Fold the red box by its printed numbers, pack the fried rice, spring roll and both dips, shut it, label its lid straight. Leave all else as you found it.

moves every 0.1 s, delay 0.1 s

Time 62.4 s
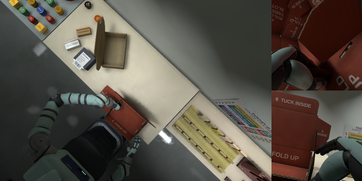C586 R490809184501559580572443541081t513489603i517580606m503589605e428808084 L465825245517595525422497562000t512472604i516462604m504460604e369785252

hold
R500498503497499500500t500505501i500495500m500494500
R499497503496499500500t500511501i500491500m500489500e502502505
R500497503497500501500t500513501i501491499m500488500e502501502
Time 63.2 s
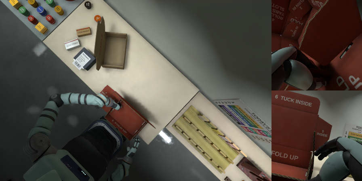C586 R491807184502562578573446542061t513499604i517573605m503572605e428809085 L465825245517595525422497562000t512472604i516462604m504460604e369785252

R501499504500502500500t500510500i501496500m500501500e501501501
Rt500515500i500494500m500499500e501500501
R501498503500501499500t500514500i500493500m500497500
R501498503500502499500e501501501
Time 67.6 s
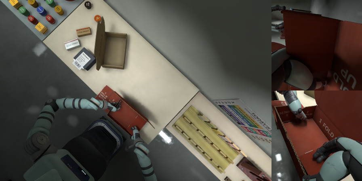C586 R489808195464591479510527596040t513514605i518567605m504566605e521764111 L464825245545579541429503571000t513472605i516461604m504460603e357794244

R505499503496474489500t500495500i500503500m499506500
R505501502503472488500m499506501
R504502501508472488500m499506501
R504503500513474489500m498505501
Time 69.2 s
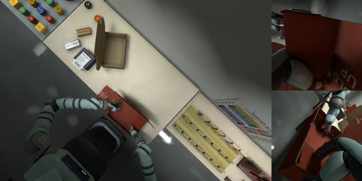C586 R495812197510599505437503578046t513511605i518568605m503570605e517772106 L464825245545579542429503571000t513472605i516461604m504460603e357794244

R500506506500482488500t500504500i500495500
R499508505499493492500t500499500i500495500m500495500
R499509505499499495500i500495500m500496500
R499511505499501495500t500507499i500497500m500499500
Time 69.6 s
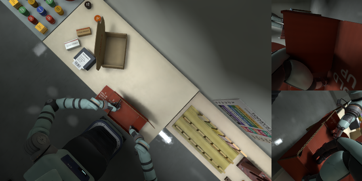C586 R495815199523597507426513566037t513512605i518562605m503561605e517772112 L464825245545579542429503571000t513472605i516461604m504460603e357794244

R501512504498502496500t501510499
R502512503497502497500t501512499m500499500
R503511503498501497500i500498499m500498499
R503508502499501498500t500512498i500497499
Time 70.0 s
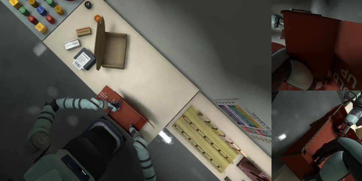C586 R496819200528596503428519567035t513513605i518561605m503560605e516773114 L464825245545579542429503571000t513472605i516461604m504460603e357794244

R501505501499501499500i500496499m500498499
R500502501t500513498i500495500m500496500
Rt501513498i500495500m500497500
Rt501514497i500494499m500497499
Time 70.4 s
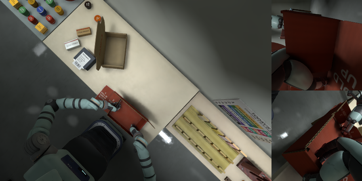C586 R497821199529596502429521567028t513517604i518557605m503557605e516774114 L464825245545579542429503571000t513472605i516461604m504460603e357794244

Rt501516497i500494499m500497499
hold
Rt501517496i499494498
Rt500514497i499497499
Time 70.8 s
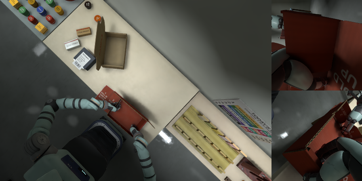C586 R497821199530596502429521567024t513518604i518555604m503555604e516774114 L464825245545579542429503571000t513472605i516461604m504460603e357794244

Rt500510498i500499499m500501500
Rt500507499i500502501m500502501
R498500502501500501500t501516496i500496499m500499500 L499506500
R499500502501500502500t502522494i500491498m500496499 L499499500
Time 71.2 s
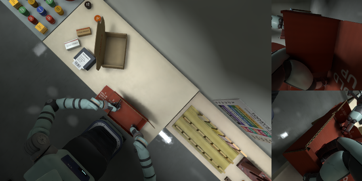C586 R497821199529596502428520567026t513518604i517556604m503556604e516774114 L464825245545579542429503571000t513472605i516461604m504460603e357794244

R500500501502500502500t502524493i500490497 L499496500
R500500500502500502500t502524493i500488497m500493498 L499497501
R499501499502500502500t502524492i499487496m500492497
R499501498502500502500t502524492i499486496m501491497
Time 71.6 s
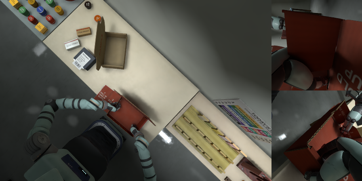C586 R498821200527596505427517567020t513522604i518554604m503555604e516774113 L464824245547577544429503571000t513471605i516460605m504460604e356795243

R500501498502500503500t502526491i499486495m501491497
R501501498503500504500t503527490i500485494m501490496
R501501498504500505500t503527490i500484494m500490497
R501501498504499505500t503526490i500484494m500490497
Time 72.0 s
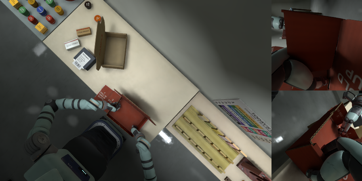C586 R498821199523597508426512567011t512528603i517551604m504551603e516775111 L464824245547576544429503570000t513471605i516460605m504460604e356795243

R501500498504499505500i499485494m500490496
R501500498505499505500t503521490i499484493m500490496
R502501498505499505500t503523489i499483492m501489495
R503501498504500505500t504524489i501482492m501488495
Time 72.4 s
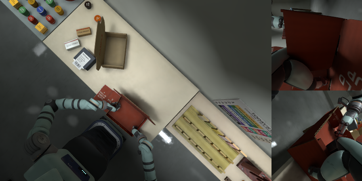C586 R499821199515598516424501565004t512532602i516548603m503549604e515776106 L464824246547576544429503570000t514471605i516460605m504460604e356795243

R502501498503500504500t504525488i500481491m501487494
R501501498
hold
hold
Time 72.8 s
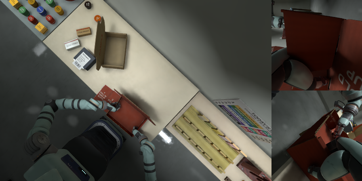C586 R499821198511598518423497564003t513533602i518548604m503549604e514777105 L464824245547576544429503570000t514471605i516460605m504460604e356795243

R498503499508500495500t503521490i498484493m501489495 L500501500
R496504499517499489500t502516493i498487495m501491496 L499502501
R495504498520499487500t502513495i500490496e479524474
R495505499519500488500t503511496i502492497e477524476 L499503501
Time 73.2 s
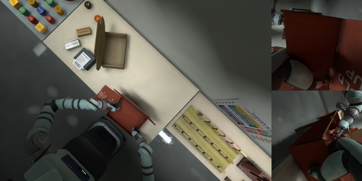C586 R499821198524590537422495562004t511531603i516548604m504548604e509783097 L464824246547576544429503571000t513471605i516460605m504460604e356794243

R496506500512500492500t503510497i501493497m500493496 L499503501501500499500
R498506501t503510497i500495498m500495497
R499507501t503510497i500497499
R499507501t504510497m500497498 Lt499487496i500509497m500501500
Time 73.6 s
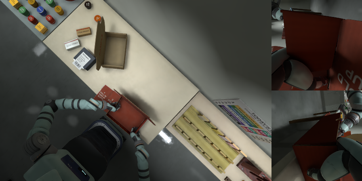C586 R498823198530584546421494561005t511529603i518546603m504546603e506786094 L463824246547576544429503570000t513471605i516460605m504460604e356794243

R499506501t504510497i500498500
Rt503511497m500500501
Rm500500501
Rt503511497
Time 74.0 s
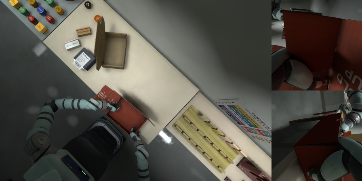C586 R498823198530584545421495561006t511528604i518546604m503547604e506786094 L463824246547576544429503570000t514470605i517459605m504460604e356794243

R500505501t503510497
Rt504513496i499496498m500498499 L499502501501500500500t499491497i499507497
Rt505521492i499491496m500495498 L498501502497499504500t500497499i500503499m500501500
Rt505523490i499489495m500495497 L498499504493497509500t500501500i500499500m500499500
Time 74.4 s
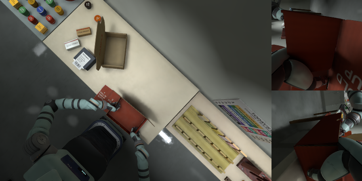C586 R498823198529584545421495562005t510529604i517546604m503547604e506786094 L463824246544579543429502570000t513471605i517459605m504459604e356793244

Rt505525489i500488495m501493497 L499497505491496511500t500501500
L499496505491497512500t500502500i500498500m500498500
R499504501 L498496505490497512500t500502500i500497500m500497500
L498493505490497512500t500506500i500492500m500492500
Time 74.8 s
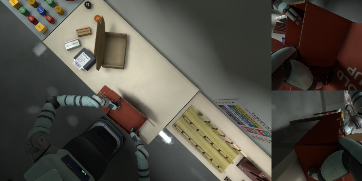C586 R498823199529584545421495562004t511530603i519546604m504546604e506786094 L462824247529589534425499566003t513473605i517457605m504458604e361790248

L499478504489497510500t500510500i500485501m500487501
L500461502488497508500t499514500i500482500m500483501
L500454502488497507500t499517500i500480500m500481501e513473518
L496456504488496506500t500518500i500481500m500480500e507475515
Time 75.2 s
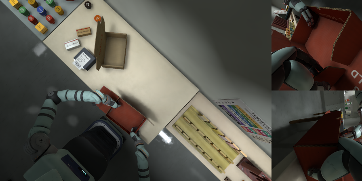C586 R498823199529584545421494561004t511530603i519546604m504546604e506786094 L461810248513598517422499563034t513486605i517439606m504440605e368778258

L473472510486489500500t500518500i500482500m500481500e472487507
L448489516484482493500t500511500m500487500e434500494
L435504512485480488500t500504500e415510476
L433515505488480484500e412516457
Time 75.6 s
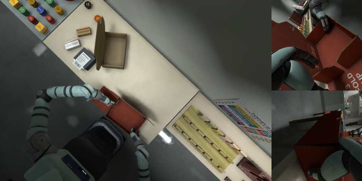C586 R498823199529584545421494561004t511530603i519546604m504547604e506786094 L443804253519598498411518542068t513502605i517421606m504422606e344776255

L434521500490480483500e417518440
L439525499491482483500e432520430
L457536501493487482500e463530430
L477546503496493483500e495539440
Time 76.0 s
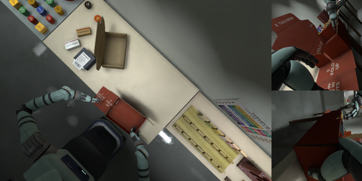C586 R498823199529584546421494561004t510530603i519546604m504547604e506786094 L419815253546589492413546515068t513501605i517421606m504421606e316786228

L496543502498497486500m500499500
L509533500499498490500
L518517497499499495500
L522501495500500500500
